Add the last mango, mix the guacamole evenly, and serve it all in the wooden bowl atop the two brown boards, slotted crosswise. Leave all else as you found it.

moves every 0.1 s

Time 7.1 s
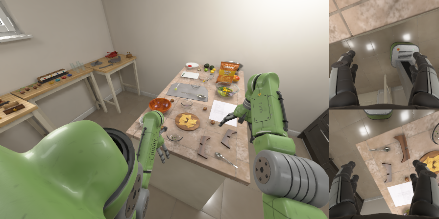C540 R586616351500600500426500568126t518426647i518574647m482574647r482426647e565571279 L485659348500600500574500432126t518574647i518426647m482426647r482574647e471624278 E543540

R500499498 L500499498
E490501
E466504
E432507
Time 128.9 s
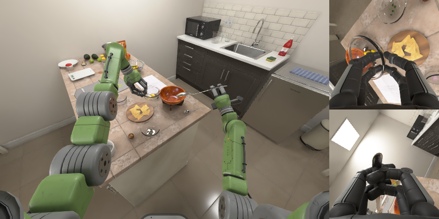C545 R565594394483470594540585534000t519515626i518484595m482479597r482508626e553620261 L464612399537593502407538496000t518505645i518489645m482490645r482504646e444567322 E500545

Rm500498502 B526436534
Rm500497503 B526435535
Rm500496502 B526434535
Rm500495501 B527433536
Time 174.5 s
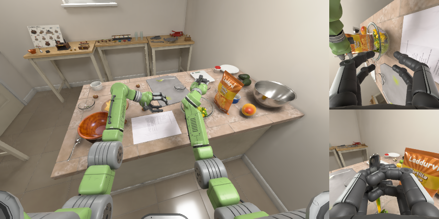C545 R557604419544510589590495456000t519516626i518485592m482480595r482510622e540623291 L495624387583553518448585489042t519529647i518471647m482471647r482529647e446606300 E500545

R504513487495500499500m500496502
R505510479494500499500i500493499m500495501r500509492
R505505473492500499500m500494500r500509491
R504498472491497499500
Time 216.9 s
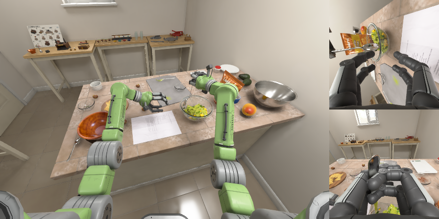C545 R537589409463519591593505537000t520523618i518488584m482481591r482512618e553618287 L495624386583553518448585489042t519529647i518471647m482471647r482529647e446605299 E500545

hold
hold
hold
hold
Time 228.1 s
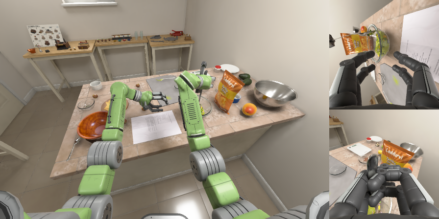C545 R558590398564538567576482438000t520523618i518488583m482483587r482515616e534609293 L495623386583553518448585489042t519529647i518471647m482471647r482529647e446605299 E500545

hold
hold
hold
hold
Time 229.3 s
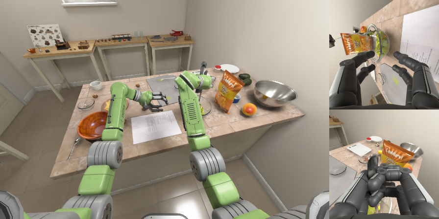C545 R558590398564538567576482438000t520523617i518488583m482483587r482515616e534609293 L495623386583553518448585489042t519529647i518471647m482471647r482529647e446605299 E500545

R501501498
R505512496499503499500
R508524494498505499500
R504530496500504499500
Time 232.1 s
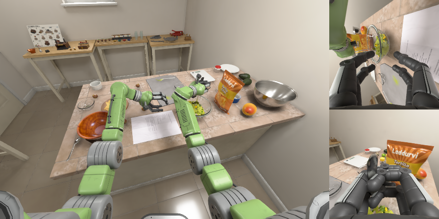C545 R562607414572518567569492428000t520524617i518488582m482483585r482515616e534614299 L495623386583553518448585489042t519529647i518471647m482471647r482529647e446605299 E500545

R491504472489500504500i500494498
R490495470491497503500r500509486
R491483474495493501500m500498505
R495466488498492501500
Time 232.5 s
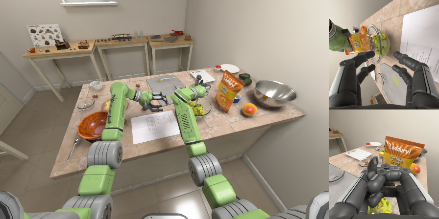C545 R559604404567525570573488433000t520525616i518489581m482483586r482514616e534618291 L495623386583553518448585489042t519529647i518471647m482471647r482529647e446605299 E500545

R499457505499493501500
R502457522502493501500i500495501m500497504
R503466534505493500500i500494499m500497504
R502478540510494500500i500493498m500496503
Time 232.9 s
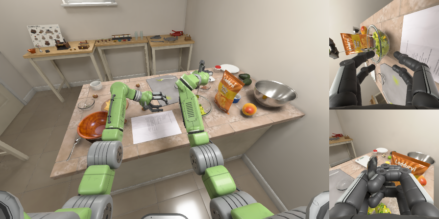C545 R559587415560521577580492440000t520525616i518488581m482483586r482514616e535610298 L495623386583553518448585489042t519529647i518471647m482471647r482529647e446605299 E500545

R499492538513494500500
R497519521511495500500m500496502
R495541503507496500500
R496542496
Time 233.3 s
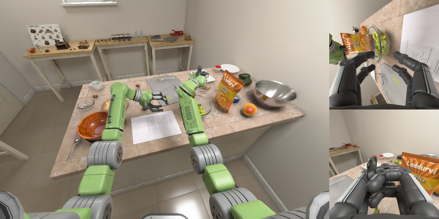C545 R557598423555511582583499444000t520524617i518488581m482483585r482515615e536614299 L495623386583553518448585489042t519529647i518471647m482471647r482529647e446605298 E500545

R498528497499499500500
R500519498497499500500i500495502m500497505
R501516496496500500500i500494501m500497504
R503513489495500499500i500493499
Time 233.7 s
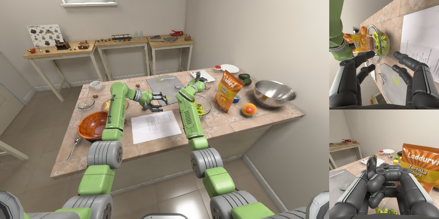C545 R557605422555516582583496445000t520524617i518488581m482484585r482515615e537617298 L495623386583553518448585489042t519529647i518471647m482471647r482529647e446605299 E500545

R505511481494500499500i500493498m500496503
R506508473491501499500m500496502
R504502469489501499500m500497504
R502494470492494499500
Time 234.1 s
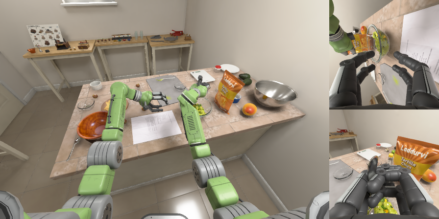C545 R559608411554525580584489446000t520525616i518488580m482482586r482513616e538620291 L495623386583553518448585489042t519529647i518471647m482471647r482529647e446605299 E500545

R500483476496486499500
R497467490498483499500
R494456505499485500500
R488456520501485502500
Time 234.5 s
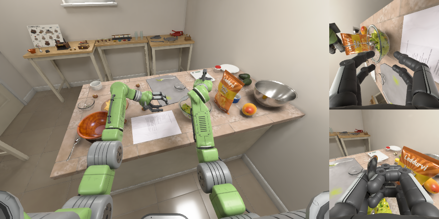C545 R556594410536525590593489466000t520525616i518488580m482483586r482514616e541620287 L495623386583553518448585489042t519529647i518471647m482471647r482529647e446605299 E500545

R481465530504485505500i500496502m500498505
R474477533508486507500i500495501
R472492529510487508500i500493499
R481519515508490507500m500497504
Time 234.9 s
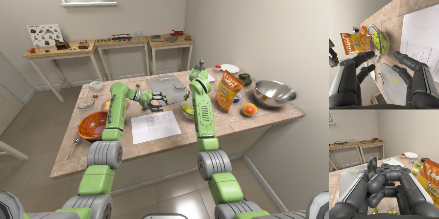C545 R545588423515518597599501484000t520525616i518488581m482483586r482514616e542614294 L495623386583553518448585489042t519529647i518471647m482471647r482529647e446605299 E500545

R493540501506492505500
R500541496502496501500i500493498m500496503
R501527498500499499500
R501518500498500498500
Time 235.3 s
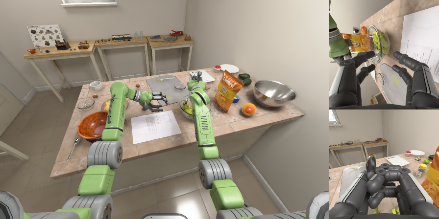C545 R544603423510516598599501489000t520524617i518488581m482484585r482515615e543621290 L495623386583553518448585489042t519529647i518471647m482471647r482529647e445605299 E500545

R502513498497500497500
R508511493497500496500
R515510487497501495500
R520508482495502494500
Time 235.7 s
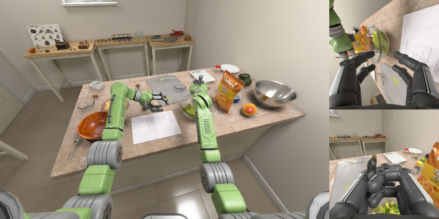C545 R549608419512521597599494489000t520524616i518488580m482483585r482514616e545623286 L495623386583553518448585489042t519529647i518471647m482471647r482529647e446605299 E500545

R523502480494501493500i500496503m500498505
R522493480495493494500i500495501m500498505
R517482483497485496500i500494499m500498505r500511485
R505466492499483498500t500506491
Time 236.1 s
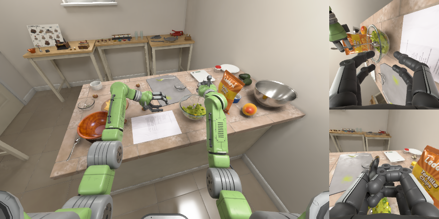C545 R556604412502525597599488501000t520526616i518489580m482482586r482513616e549623282 L495623386583553518448585489042t519529647i518471647m482471647r482529647e446605299 E500545

R491457500499484499500i500494499m500498505
R476457507499485502500
R465465509499485506500
R460481505500486509500i500495501m500497505
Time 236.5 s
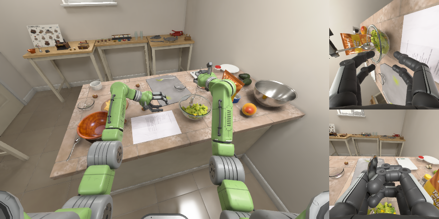C545 R544589415480524595597494522000t520526616i518489580m482483586r482514616e551615289 L495623386583553518448585489042t519529647i518471647m482471647r482529647e446605299 E500545

R462494500501488511500i500493499m500497504
R476500499501493508500
R492499498500497503500
Ri500493498m500496503
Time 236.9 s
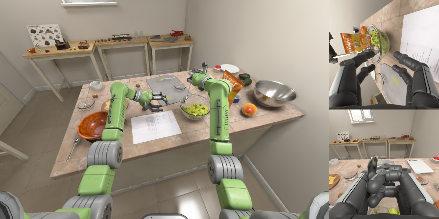C545 R535589415469521593595503531000t520525616i518488580m482483586r482514616e550615290 L495623386583553518448585489042t519529647i518471647m482471647r482529647e446605299 E500545

hold
R500499499
hold
R499499500
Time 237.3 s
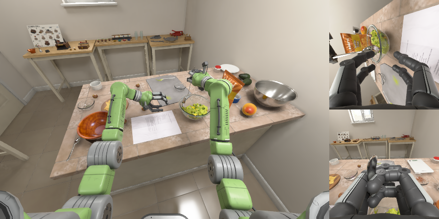C545 R535589415469521593595503531000t520524616i518488580m482483586r482514616e550615290 L495623386583553518448585489042t519529647i518471647m482471647r482529647e446605299 E500545

R499499500
hold
hold
hold
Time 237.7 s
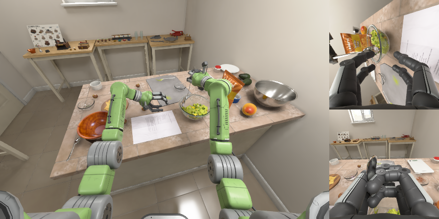C545 R535589415469521593595503531000t520525616i518488580m482483586r482514616e550615291 L495623386583553518448585489042t519529647i518471647m482471647r482529647e446605299 E500545

hold
hold
hold
hold
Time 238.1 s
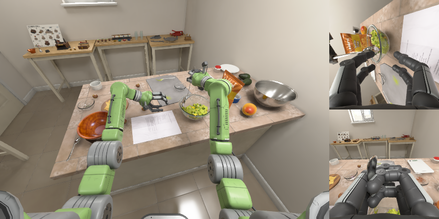C545 R535589415469521593595503531000t520525616i518488580m482483586r482514616e550615291 L495623386583553518448585489042t519529647i518471647m482471647r482529647e446605299 E500545

hold
hold
hold
hold
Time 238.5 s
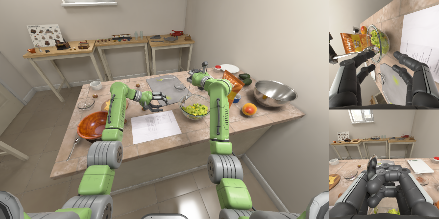C545 R535589415469521593595503531000t520524616i518488580m482483586r482514616e550615291 L495623386583553518448585489042t519529647i518471647m482471647r482529647e446605299 E500545

hold
hold
hold
hold
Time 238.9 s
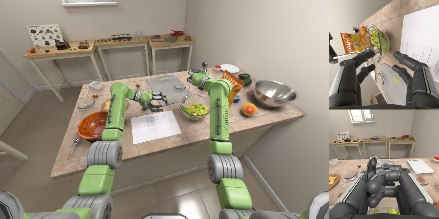C545 R535589415469521593595503531000t520525616i518488580m482483586r482514616e550615291 L495623386583553518448585489042t519529647i518471647m482471647r482529647e446605299 E500545

hold
hold
hold
hold
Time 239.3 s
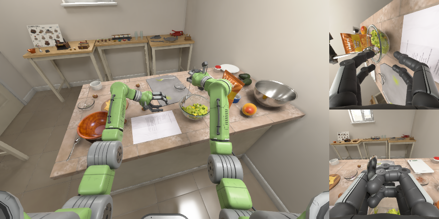C545 R535589415469521593595503531000t520525616i518488580m482483586r482514616e550615291 L495623386583553518448585489042t519529647i518471647m482471647r482529647e446605299 E500545

hold
hold
hold
hold
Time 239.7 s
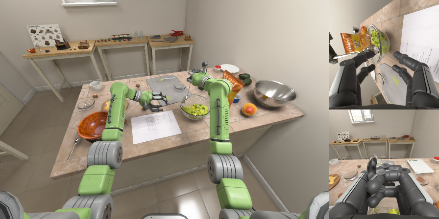C545 R535589415469521593595503531000t520524616i518488580m482483586r482514616e550615291 L495623386583553518448585489042t519529647i518471647m482471647r482529647e446605299 E500545

hold
hold
hold
hold
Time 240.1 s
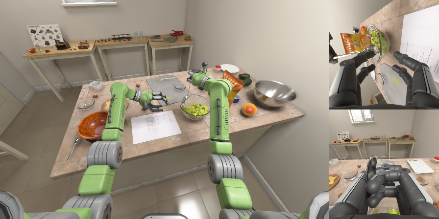C545 R535589415469521593595503531000t520525616i518488580m482483586r482514616e550615291 L495623386583553518448585489042t519529647i518471647m482471647r482529647e446605299 E500545

hold
hold
hold
hold
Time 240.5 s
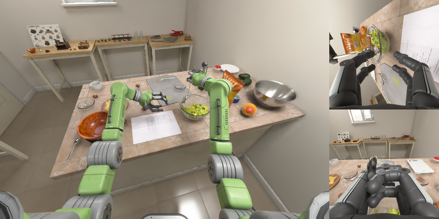C545 R535589415469521593595503531000t520525616i518488580m482483586r482514616e550615291 L495623386583553518448585489042t519529647i518471647m482471647r482529647e446605299 E500545

hold
hold
hold
hold
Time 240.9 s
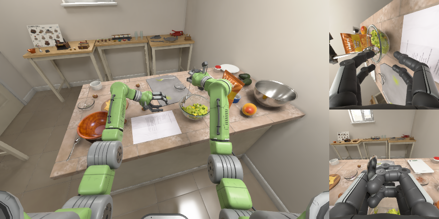C545 R535589415469521593595503531000t520524616i518488580m482483586r482514616e550615291 L495623386583553518448585489042t519529647i518471647m482471647r482529647e446605299 E500545

hold
hold
hold
hold
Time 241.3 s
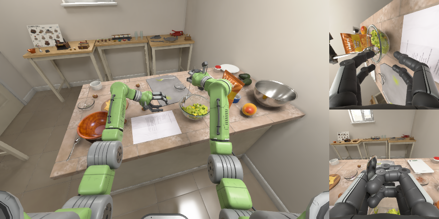C545 R535589415469521593595503531000t520525616i518488580m482483586r482514616e550615291 L495623386583553518448585489042t519529647i518471647m482471647r482529647e446605299 E500545

hold
hold
hold
hold
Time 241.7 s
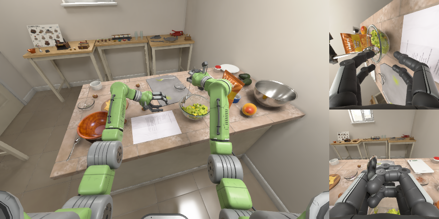C545 R535589415469521593595503531000t520525616i518488580m482483586r482514616e550615291 L495623386583553518448585489042t519529647i518471647m482471647r482529647e446605299 E500545

hold
hold
hold
hold
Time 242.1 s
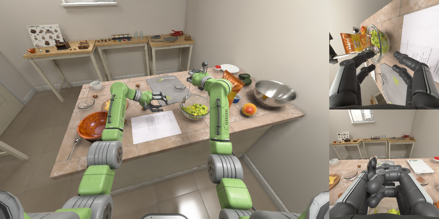C545 R535589415469521593595503531000t520524616i518488580m482483586r482514616e550615291 L495623386583553518448585489042t519529647i518471647m482471647r482529647e446605299 E500545

hold
hold
hold
hold
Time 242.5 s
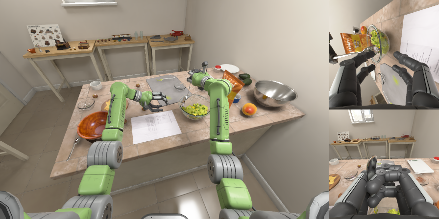C545 R535589415469521593595503531000t520525616i518488580m482483586r482514616e550615291 L495623386583553518448585489042t519529647i518471647m482471647r482529647e446605299 E500545

hold
hold
hold
hold
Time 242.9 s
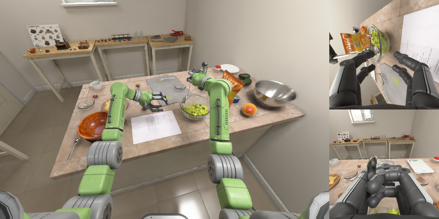C545 R535589415469521593595503531000t520525616i518488580m482483586r482514616e550615291 L495623386583553518448585489042t519529647i518471647m482471647r482529647e446605299 E500545

hold
hold
hold
hold
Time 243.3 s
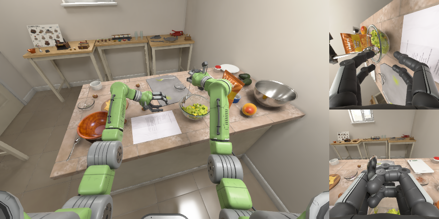C545 R535589415469521593595503531000t520524616i518488580m482483586r482514616e550615291 L495623386583553518448585489042t519529647i518471647m482471647r482529647e446605299 E500545

hold
hold
hold
hold
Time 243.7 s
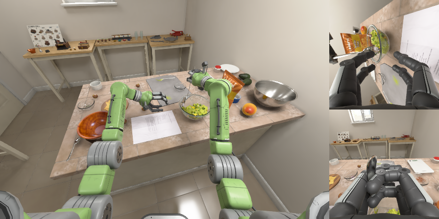C545 R535589415469521593595503531000t520525616i518488580m482483586r482514616e550615291 L495623386583553518448585489042t519529647i518471647m482471647r482529647e446605299 E500545

hold
hold
hold
hold
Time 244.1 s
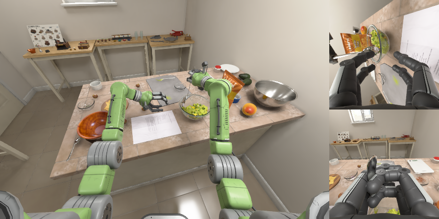C545 R535589415469521593595503531000t520525616i518488580m482483586r482514616e550615291 L495623386583553518448585489042t519529647i518471647m482471647r482529647e446605299 E500545

hold
hold
hold
hold
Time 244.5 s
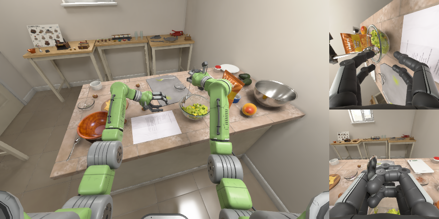C545 R535589415469521593595503531000t520524616i518488580m482483586r482514616e550615291 L495623386583553518448585489042t519529647i518471647m482471647r482529647e446605299 E500545

hold
hold
hold
hold
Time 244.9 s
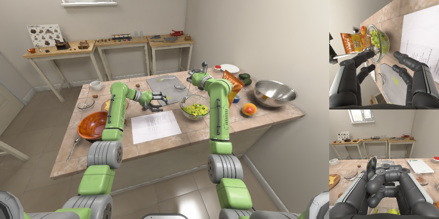C545 R535589415469521593595503531000t520525616i518488580m482483586r482514616e550615291 L495623386583553518448585489042t519529647i518471647m482471647r482529647e446605299 E500545

hold
hold
hold
hold
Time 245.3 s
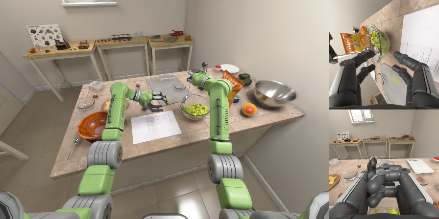C545 R535589415469521593595503531000t520525616i518488580m482483586r482514616e550615291 L495623386583553518448585489042t519529647i518471647m482471647r482529647e446605299 E500545

hold
hold
hold
hold
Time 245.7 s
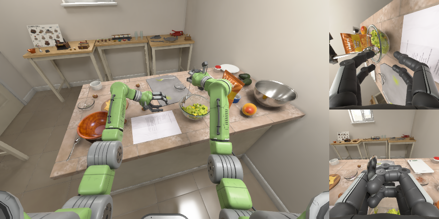C545 R535589415469521593595503531000t520524616i518488580m482483586r482514616e550615291 L495623386583553518448585489042t519529647i518471647m482471647r482529647e446605299 E500545

hold
hold
hold
hold
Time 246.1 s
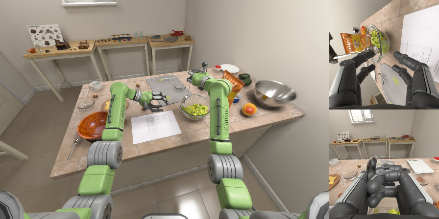C545 R535589415469521593595503531000t520525616i518488580m482483586r482514616e550615291 L495623386583553518448585489042t519529647i518471647m482471647r482529647e446605299 E500545

hold
hold
hold
hold
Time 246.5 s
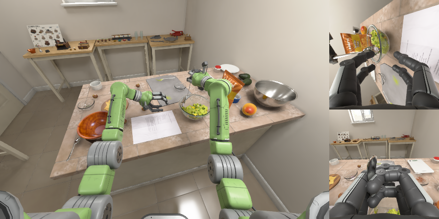C545 R535589415469521593595503531000t520525616i518488580m482483586r482514616e550615291 L495623386583553518448585489042t519529647i518471647m482471647r482529647e446605299 E500545

hold
hold
hold
R497520499499496499500
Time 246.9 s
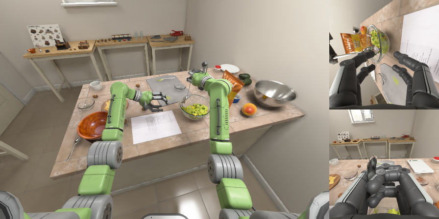C545 R535589415469521593595503532000t520525616i518488580m482483586r482514616e550615291 L495623386583553518448585489042t519529647i518471647m482471647r482529647e446605299 E500545

R495539499499493499500
R497539500499495499500
R500527501500499498500
R501519500501501497500i500496503m500497504
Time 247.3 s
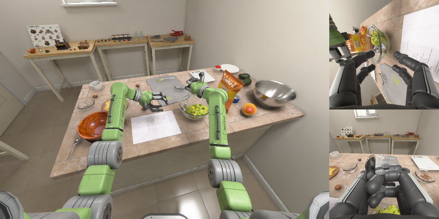C545 R534604416464523590593499537000t520525616i518487580m482484585r482515615e551619288 L495623386583553518448585489042t519529647i518471647m482471647r482529647e446605299 E500545

R504514499501501496500i500496502m500496503r500509487
R511511498501500495500m500496502
R519509499501500494500i500494500m500495500
R525506502502500492500i500494499m500494500r500508487
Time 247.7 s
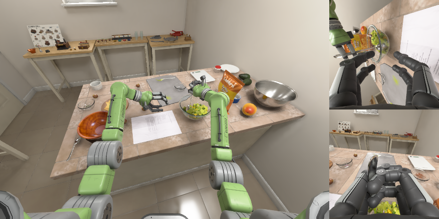C545 R540608416467525591593491537000t520525616i518488580m482483585r482514616e552621288 L495623386583553518448585489042t519529647i518471647m482471647r482529647e446605299 E500545

R529502505502500490500i500493498m500496502
R530492506502500492500
R529481505
R517465502500500498500i500495502m500498506
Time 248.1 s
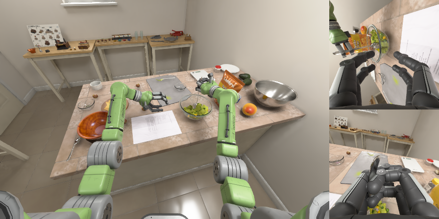C545 R551604419469525592592484536000t520525616i518489579m482482586r482512616e557619290 L495623386583553518448585489042t519529647i518471647m482471647r482529647e446605299 E500545

R503456498i500494500
R496457496501500496500i500493499
R497466497501500493500i500493498m500498506
R509481501501499490500m500499506
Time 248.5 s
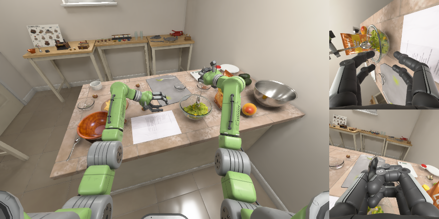C545 R551588419470526592591477535000t520526616i518488579m482482586r482513616e557612295 L495623386583553518448585489042t519529647i518471647m482471647r482529647e446605299 E500545

R521495504502499490500
R521513497501500492500
R515526488501500494500
R505532490501500498500
